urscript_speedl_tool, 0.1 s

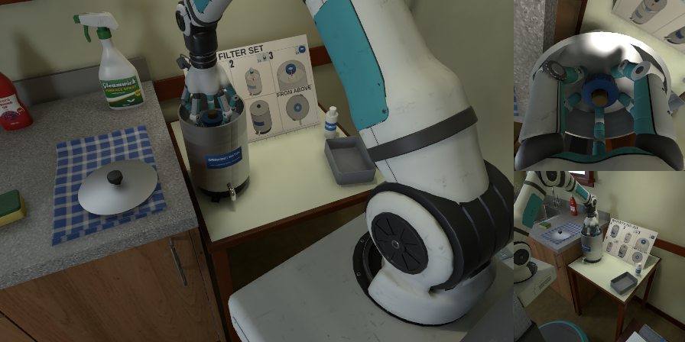R -132 515 742, 0 100 0, 98 0 -18, 66, tips 0 -41 147, 39 -13 146, 24 33 147, -24 33 147, -39 -12 146. Base. Camera 741, -2 69 72, 100 4 0

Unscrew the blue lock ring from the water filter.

speedl(in_tool([0.006, 0.000, -0.001, 0.00, 0.00, 2.02]), a=5)
rq_move(162)
set_thumb([0.000, 0.020, 0.000])
set_index([-0.020, 0.010, 0.000])
set_middle([-0.010, -0.020, 0.000])
set_ring([0.010, -0.010, 0.000])
set_little([0.020, 0.010, 0.000])
set_base([0.000, 0.000, 0.00])
